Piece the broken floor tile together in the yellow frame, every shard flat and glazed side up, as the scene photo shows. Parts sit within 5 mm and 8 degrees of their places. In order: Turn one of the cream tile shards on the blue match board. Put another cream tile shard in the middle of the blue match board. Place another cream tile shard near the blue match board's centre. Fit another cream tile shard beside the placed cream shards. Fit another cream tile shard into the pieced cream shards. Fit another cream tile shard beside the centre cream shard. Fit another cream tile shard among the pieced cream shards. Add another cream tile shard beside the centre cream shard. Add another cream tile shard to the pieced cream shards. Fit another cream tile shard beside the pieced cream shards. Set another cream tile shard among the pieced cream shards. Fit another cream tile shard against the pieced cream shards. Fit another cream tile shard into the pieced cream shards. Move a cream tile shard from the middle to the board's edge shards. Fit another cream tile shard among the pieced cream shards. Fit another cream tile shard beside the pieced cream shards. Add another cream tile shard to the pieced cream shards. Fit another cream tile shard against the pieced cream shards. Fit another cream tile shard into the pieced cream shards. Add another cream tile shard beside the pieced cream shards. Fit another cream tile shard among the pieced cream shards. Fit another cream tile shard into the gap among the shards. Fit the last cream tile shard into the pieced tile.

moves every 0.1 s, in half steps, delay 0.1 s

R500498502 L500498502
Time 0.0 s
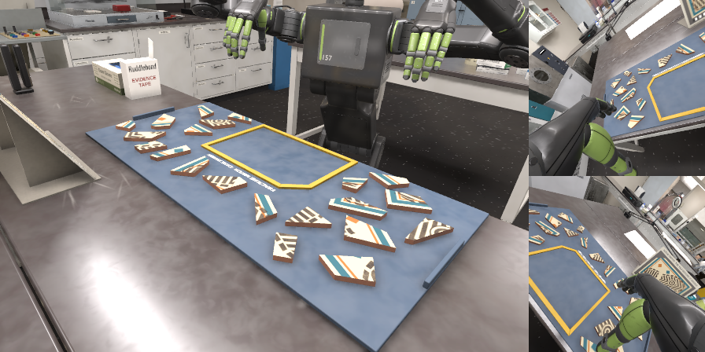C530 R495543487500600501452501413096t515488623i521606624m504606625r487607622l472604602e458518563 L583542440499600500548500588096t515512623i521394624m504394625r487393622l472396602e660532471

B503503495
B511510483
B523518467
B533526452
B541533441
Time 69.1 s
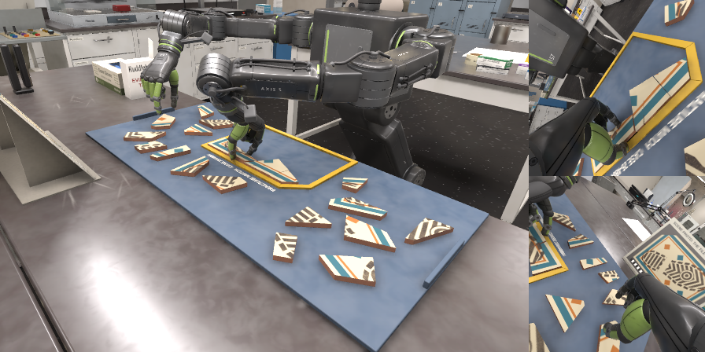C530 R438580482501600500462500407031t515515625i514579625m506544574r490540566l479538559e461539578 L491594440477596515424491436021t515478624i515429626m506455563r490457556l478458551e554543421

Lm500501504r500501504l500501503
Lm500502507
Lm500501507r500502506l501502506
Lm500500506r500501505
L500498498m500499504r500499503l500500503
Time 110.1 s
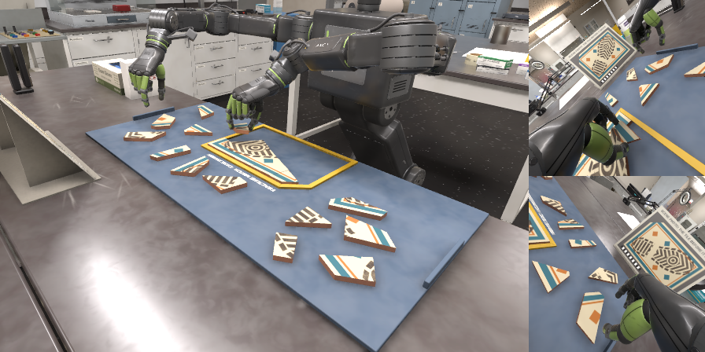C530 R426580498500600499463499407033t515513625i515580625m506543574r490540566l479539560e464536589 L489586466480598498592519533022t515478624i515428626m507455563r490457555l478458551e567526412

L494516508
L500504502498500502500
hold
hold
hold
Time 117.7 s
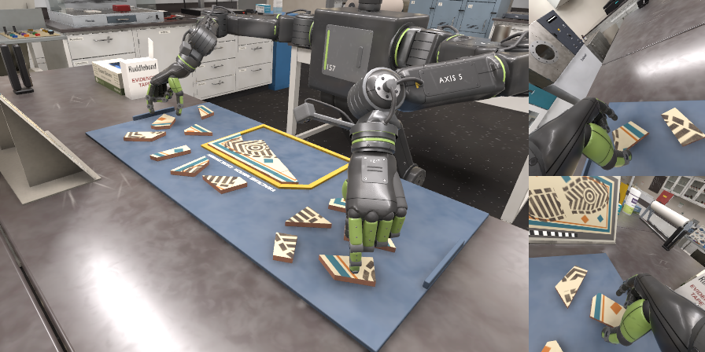C530 R433588497497598479401499510042t515508625i515585625m506543574r490540566l479539560e462537582 L537588348500600499514501599039t515490624i515416626m507457574r490460566l479461559e612530400

L502498502
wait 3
R500500502
R500500504 L500496504
hold
hold
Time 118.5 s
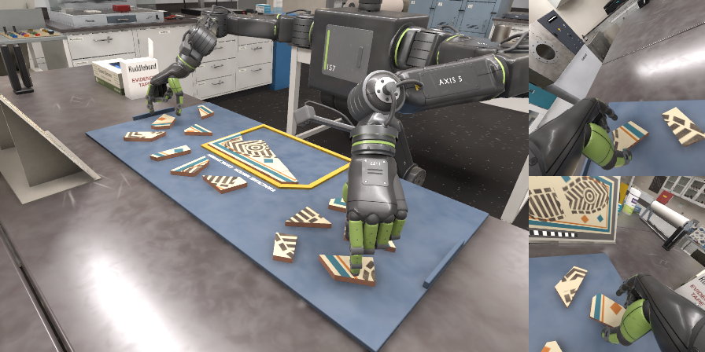C530 R433588497497598479401499510042t515508625i515585625m506543574r490540566l479539560e462537582 L537588348500600498513502599039t515490624i515416626m507457574r490460566l479461559e612531400

hold
R498508500 L500498502
R498518498500502500500
R498522498
R500522500 L502498502
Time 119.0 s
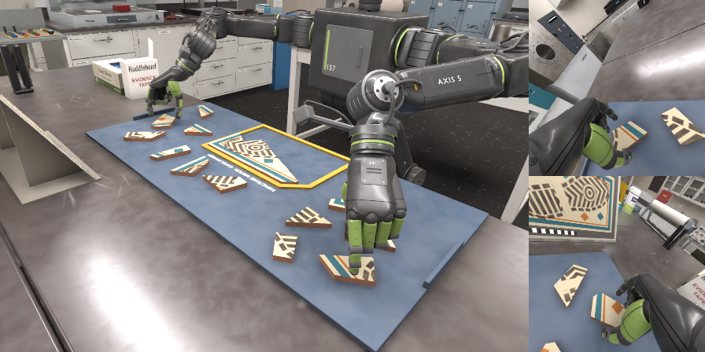C530 R432590497496598479401499511042t515508625i515585625m506543574r490540566l479539560e462538581 L536588349500600498514502599039t515490624i515416626m507457574r490460566l479461559e612531400

R500516502
R500510502
hold
R502500502
hold
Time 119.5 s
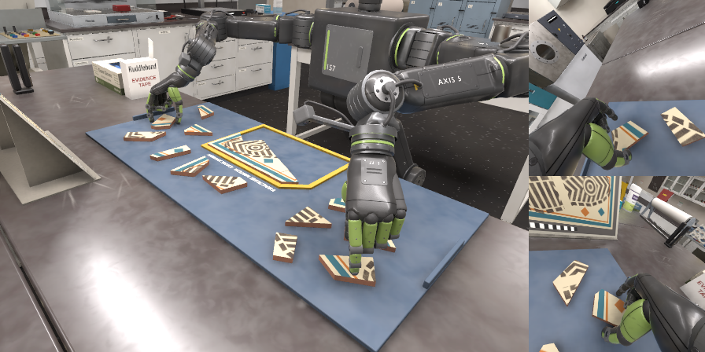C530 R432594496496598479401499511042t515508625i515585625m506543574r490540566l479539560e462540581 L536588349500600498514502599039t515490624i515416626m507457574r490460566l479461559e612531400

hold
Rt500506500i500494500
Rt500512500i500488500
Rt500512500i500488500
Rt500510500
Rt500500499i500498499
Rt501504499i501493499m500500498r500500499l500500499
Rt501509498i501489498m500500497r500500497l500500497
Rt501511499m500500497l501500497
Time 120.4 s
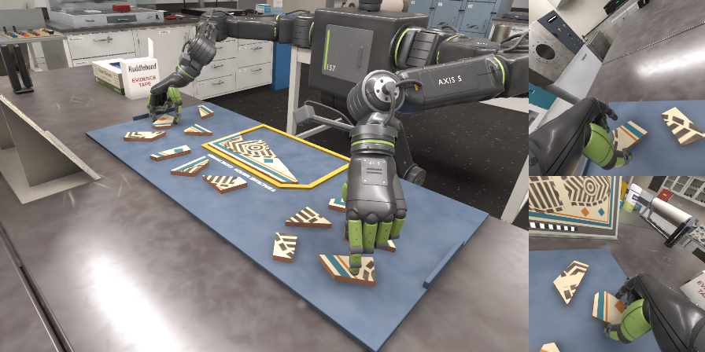C530 R432594496496598479401499511030t515515624i515576625m506544573r490540566l479539559e462540581 L537588349500600498513502599039t515490624i515416626m507457574r490460566l479461559e612531400

Rt501513498i501488498m500500497r500500497
Rm500500497r500500497l501501498
R502494502m500500497l500500498
R502482502m500500497r500500497l500500498
R502468502m500500497l500500498
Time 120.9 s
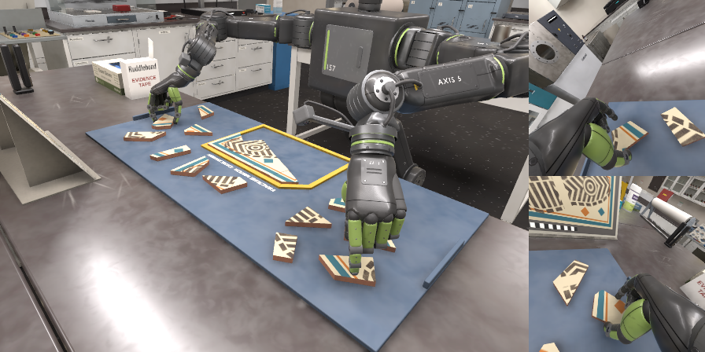C530 R432594496496598479401499511029t515516624i515576625m506544568r490540561l479540555e462540581 L536588349500600498514502599039t515490624i515416626m507457574r490460566l479461559e612531400

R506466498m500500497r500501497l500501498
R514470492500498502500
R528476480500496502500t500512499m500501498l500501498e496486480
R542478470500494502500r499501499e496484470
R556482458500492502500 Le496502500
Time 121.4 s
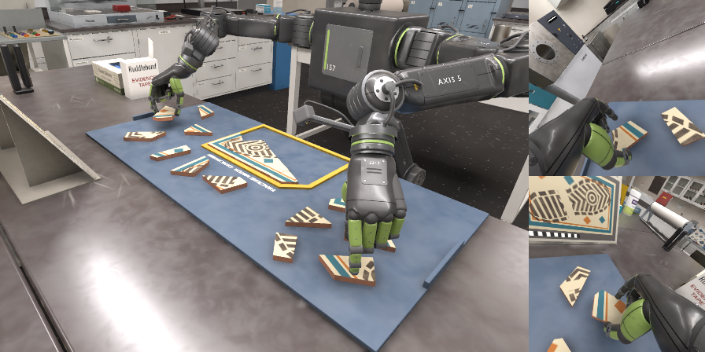C530 R435587494496598479401498510029t515516624i515575625m506544564r491541557l479541552e462537579 L537588349500600498513502599039t515490624i515416626m507457574r490460566l479461559e612530400

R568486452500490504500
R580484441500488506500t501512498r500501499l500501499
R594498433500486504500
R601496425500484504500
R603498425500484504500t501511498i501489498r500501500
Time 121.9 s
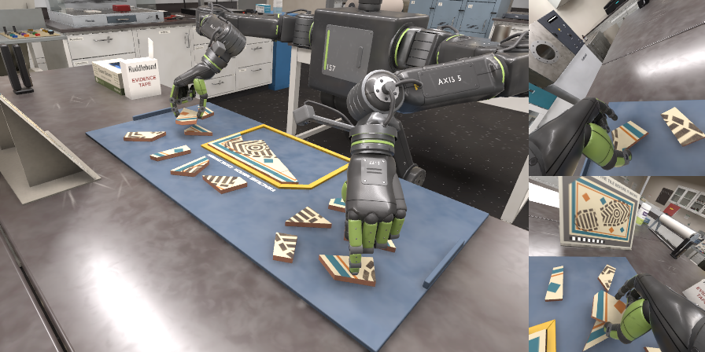C530 R455584479494597478400494499024t515519624i516572625m506545563r490542556l478542551e460534562 L536588349500600498514502599039t515490624i515416626m507457574r490460566l479461559e612531400

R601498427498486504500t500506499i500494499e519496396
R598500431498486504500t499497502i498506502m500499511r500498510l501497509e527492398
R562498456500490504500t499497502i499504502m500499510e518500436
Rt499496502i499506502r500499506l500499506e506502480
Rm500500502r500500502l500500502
